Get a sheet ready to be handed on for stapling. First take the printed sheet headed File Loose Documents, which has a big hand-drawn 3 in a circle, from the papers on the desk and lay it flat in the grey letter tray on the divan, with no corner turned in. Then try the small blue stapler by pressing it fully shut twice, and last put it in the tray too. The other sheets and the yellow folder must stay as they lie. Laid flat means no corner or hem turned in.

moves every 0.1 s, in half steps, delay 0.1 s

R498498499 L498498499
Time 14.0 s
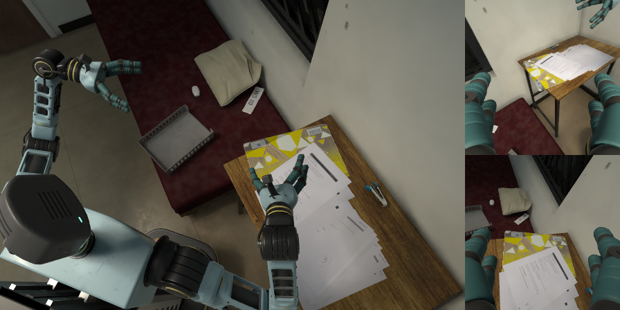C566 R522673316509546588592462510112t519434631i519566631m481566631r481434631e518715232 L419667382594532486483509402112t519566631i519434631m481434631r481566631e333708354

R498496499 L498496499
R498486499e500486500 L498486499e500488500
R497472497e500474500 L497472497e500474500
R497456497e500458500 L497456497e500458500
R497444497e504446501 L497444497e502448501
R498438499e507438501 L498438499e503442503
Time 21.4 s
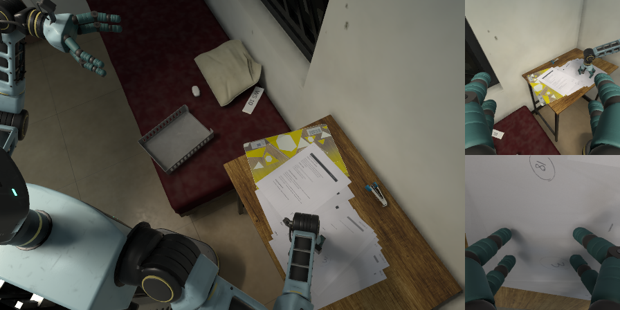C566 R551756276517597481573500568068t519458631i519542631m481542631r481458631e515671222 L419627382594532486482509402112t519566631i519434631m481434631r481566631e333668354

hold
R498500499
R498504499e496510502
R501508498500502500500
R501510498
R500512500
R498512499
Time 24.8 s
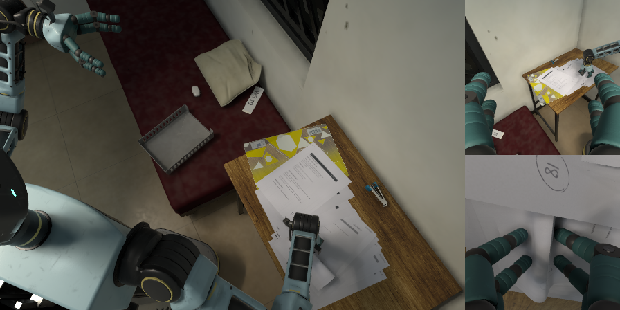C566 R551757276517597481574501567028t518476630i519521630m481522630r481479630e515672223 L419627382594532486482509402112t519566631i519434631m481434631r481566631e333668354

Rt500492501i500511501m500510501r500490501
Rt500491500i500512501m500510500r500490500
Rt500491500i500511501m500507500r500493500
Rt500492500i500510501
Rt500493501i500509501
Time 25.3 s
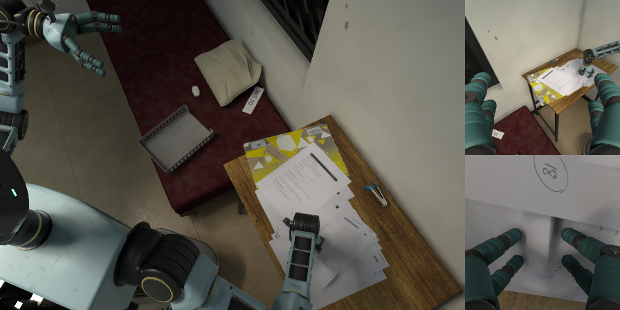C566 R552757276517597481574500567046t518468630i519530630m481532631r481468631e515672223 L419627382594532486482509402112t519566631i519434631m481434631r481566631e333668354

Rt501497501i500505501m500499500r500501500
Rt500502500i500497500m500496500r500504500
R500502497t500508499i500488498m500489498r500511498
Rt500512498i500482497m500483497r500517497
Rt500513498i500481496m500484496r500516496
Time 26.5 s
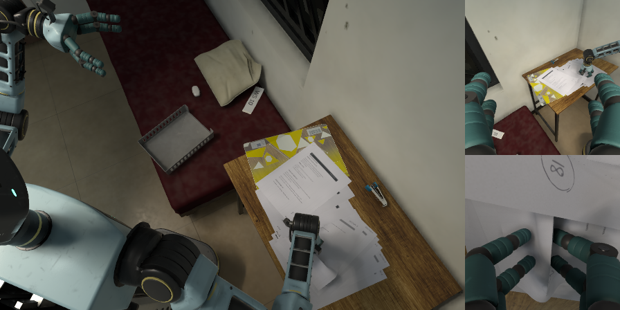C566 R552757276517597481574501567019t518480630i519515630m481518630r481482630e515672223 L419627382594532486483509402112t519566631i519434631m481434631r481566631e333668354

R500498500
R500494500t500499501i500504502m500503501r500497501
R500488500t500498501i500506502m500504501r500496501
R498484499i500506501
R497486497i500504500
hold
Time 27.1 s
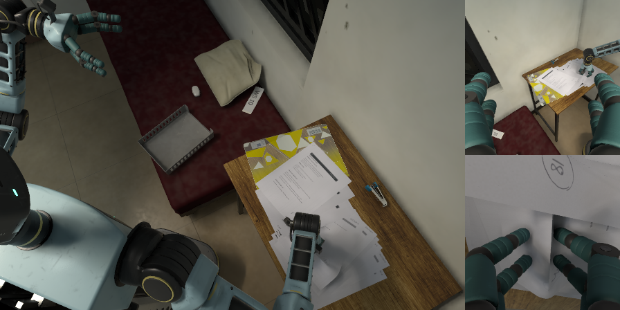C566 R552755276517597481574500567027t518478631i519521631m481521631r481479631e515671222 L419627382594532486482509402112t519566631i519434631m481434631r481566631e333668354

hold
hold
hold
Rt500502500i500499500m500498500r500501500
R498498499t500505500i500495500m500495500r500505500
Rt500505500
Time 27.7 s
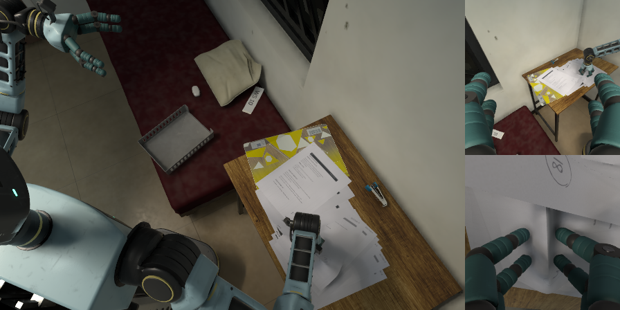C566 R552755276517597481574500567027t518479631i519522631m481521631r481479631e515671222 L419627382594532486482509402112t519566631i519434631m481434631r481566631e333668354

Rt500505500i500495500m500495500r500505500
Rt500506500i500495500m500495500r500505500
Rt500506500i500495500m500495500r500505500
Rt500506500i500495500m500495500r500505500
Rt500506500i500495500m500495500r500505500
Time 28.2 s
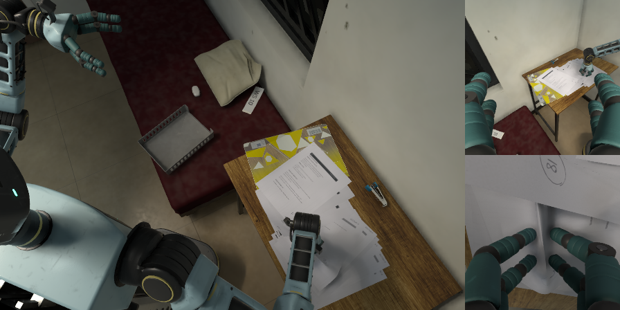C566 R552755276517597481574500567011t518488631i519515631m481514631r481486631e515671222 L419627382594532486482509402112t519566631i519434631m481434631r481566631e333668354

Rt500506500i500495500m500495500r500505500
Rt500506500i500495500m500494500r500505500
Rt500506500i500495500m500494500r500505500
Rt500507500i500494500m500494500r500505500
Rt500506499i500493499m500493499r500506500
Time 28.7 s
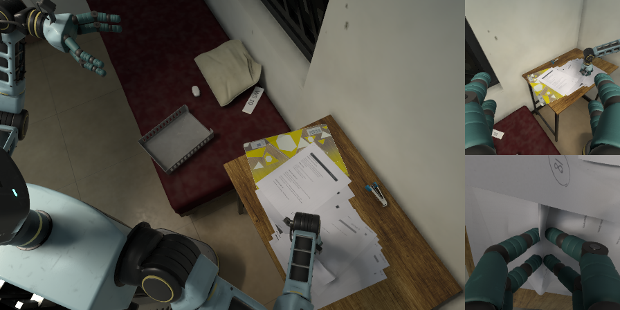C566 R552755276517597481574500567000t518495632i519510632m481508632r481492632e515671222 L419627382594532486482509402112t519566631i519434631m481434631r481566631e333668354

Ri500492499m500492499
Rt500506498i500494498m500494498r500504498
Rt500510495i500487494m500487494r500511494
Rt500514493i500481491m500481490r500518491
Rt500516491i500478488m500479488r500521489
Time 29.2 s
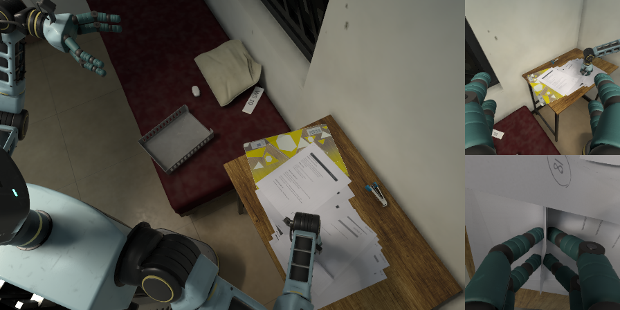C566 R552755276517597481574500567000t518496633i519510633m481507633r481492632e515671222 L419627382594532486482509402112t519566631i519434631m481434631r481566631e333668354

Rt500515492i500478489
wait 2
R500482500
R502464501501500498500
R505444504
R508432506
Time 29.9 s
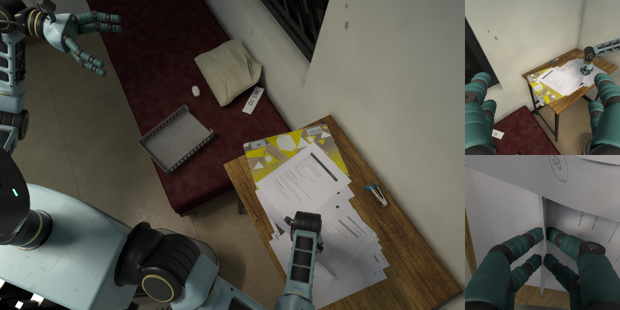C566 R552750276518597481574500567000t518496633i519510633m481507633r481493632e515669221 L419627382594532486482509402112t519566631i519434631m481434631r481566631e333668354

R515424510e507484495
R522420514e509486502
R527418515
R528416516
R527416518
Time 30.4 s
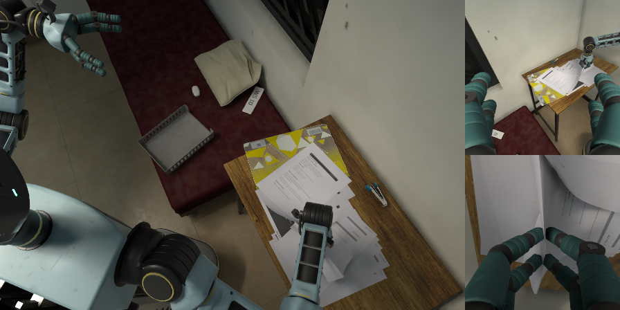C566 R556736279518597481574499567000t518496633i519510633m481507633r481493632e517666220 L419627382594532486482509402112t519566631i519434631m481434631r481566631e333668354

R529416519
R527416518
R527416518
R524414515
R522412514
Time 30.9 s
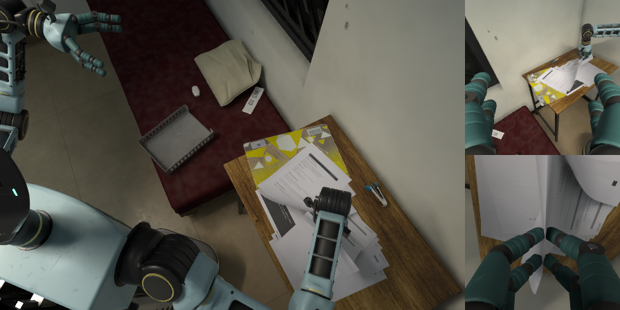C566 R563716283518597482574499567000t518496633i519510633m481507633r481493632e521661224 L419627382594532486482509402112t519566631i519434631m481434631r481566631e333668354

R518412510
R516412506
R512412502e517468514
R507412501e515466510
R504412498e512474510
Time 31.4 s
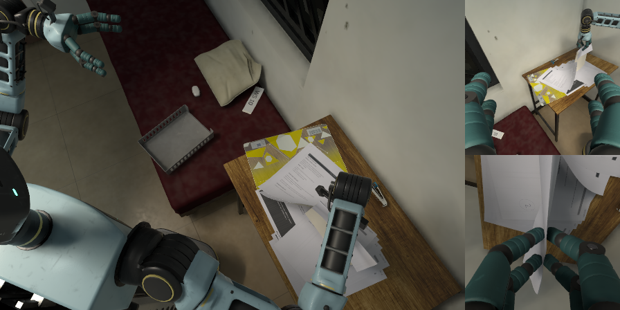C566 R567699285517597482574499567000t518496633i519510633m481507633r481493632e524658226 L419627382594532486482509402112t519566631i519434631m481434631r481566631e333668354

R501414496e511478512
R501418496e511476512
R500428494e511474512
R500440494e509472508
R501452496e507468504
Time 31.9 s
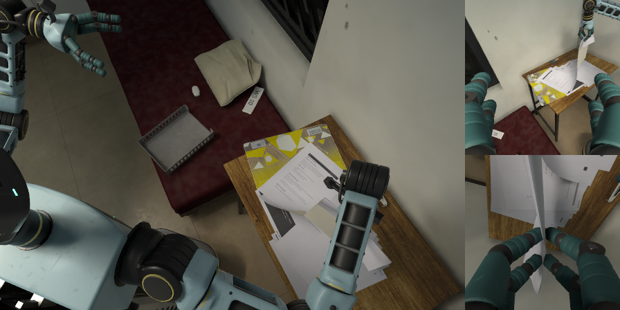C566 R568682284518597482574499567000t518496633i519510633m481507633r481493632e526653228 L419627382594532486482509402112t519566631i519434631m481434631r481566631e333668354

R500470497e506472502
hold
hold
hold
hold
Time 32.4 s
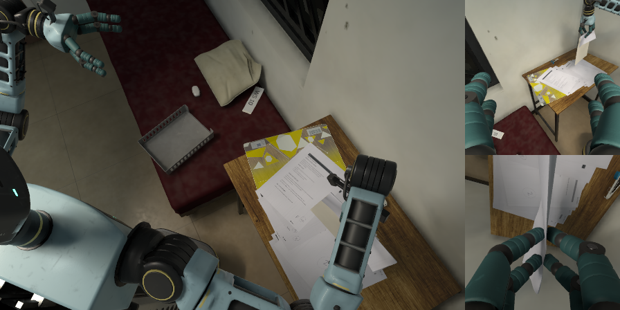C566 R568678284518597481574500567000t518496633i519510633m481507633r481493632e527648229 L419627382594532486482509402112t519566631i519434631m481434631r481566631e333668354

hold
hold
hold
hold
hold
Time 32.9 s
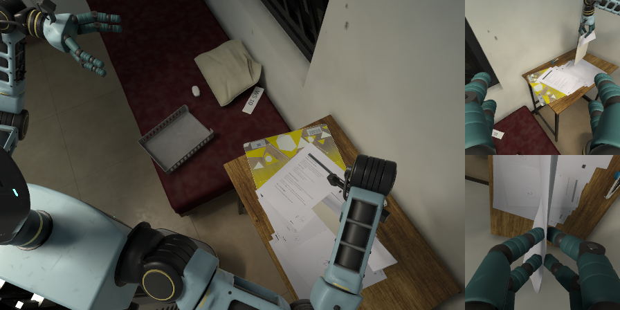C566 R568678284518597481574500567000t518496633i519510633m481507633r481493632e527648229 L419627382594532486482509402112t519566631i519434631m481434631r481566631e333668354

hold
hold
hold
hold
hold
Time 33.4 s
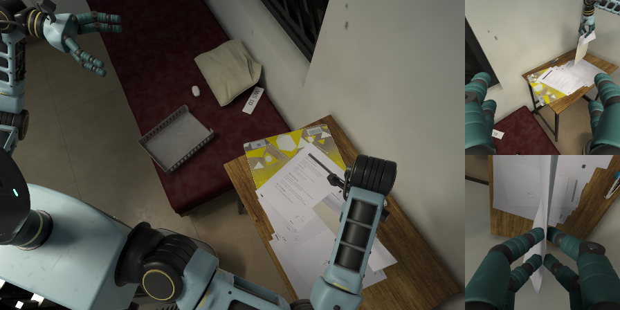C566 R568678284518597481574500567000t518496633i519510633m481507633r481493632e527648229 L419627382594532486482509402112t519566631i519434631m481434631r481566631e333668354

hold
R485498508500508500500
R475500518500518500500
R460502532500530500500
R451504540501538498500
R444504545501544498500
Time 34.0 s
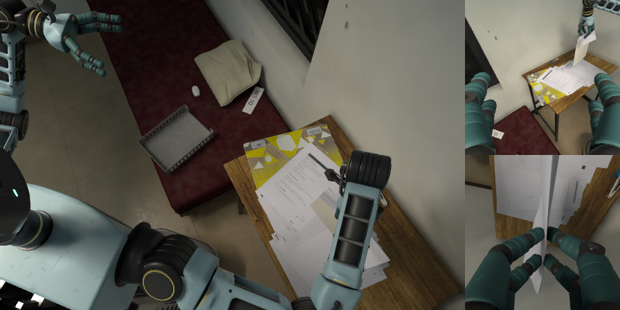C566 R564678288515597479581500558000t518496633i519510633m481507633r481493632e528646231 L419627382594532486483509402112t519566631i519434631m481434631r481566631e333668354

R442504548500546500500
R439504548502548501500
R438504549502548501500
R435504550502550501500
R432504550502550501500
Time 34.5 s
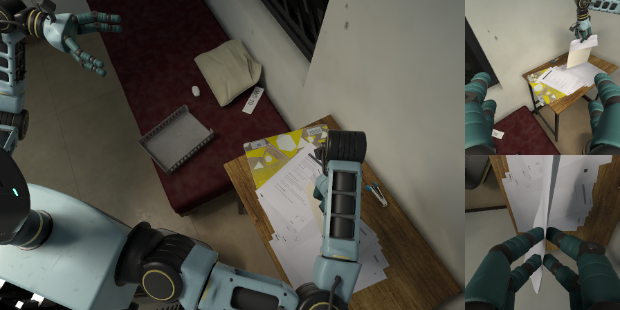C566 R551679298508597475596499528000t519496633i519510633m481507633r481493632e531640239 L419627382594532486483509402112t519566631i519434631m481434631r481566631e333668354

R426506550502550501500
R426506550502550501500
R423506551502550501500e502454544
R423504551502550501500 L498502496t500499500i500501500m500501500r500499500
R423504551502550501500 L504518483499496507500t500495502i500507503m500507503r500493503
